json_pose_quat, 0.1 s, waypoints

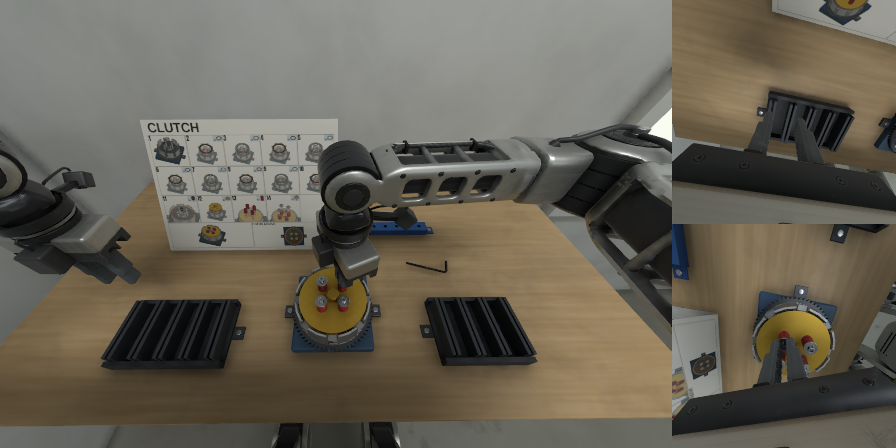R 321 -12 961, 0 0 -100, -91 -41 0, 9. L 310 360 982, 0 0 -100, 0 -100 0, 30. Base. Head 0 47. Camera 119 0 1312, 68 0 -73, 0 -100 0
{"right": {"position": [0.321, -0.012, 0.961], "rotation": [0.001, -0.840, 0.542, -0.002], "gripper": 0.009}, "left": {"position": [0.310, 0.360, 0.982], "rotation": [0.001, -1.000, 0.001, 0.002], "gripper": 0.030}, "base": [0.000, 0.000, 0.000], "head": [0.002, 0.820]}

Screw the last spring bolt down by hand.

{"right": {"position": [0.321, -0.012, 0.960], "rotation": [0.001, -0.838, 0.546, -0.002], "gripper": 0.000}, "left": {"rotation": [-0.001, -1.000, -0.002, -0.001]}, "head": [0.007, 0.818]}
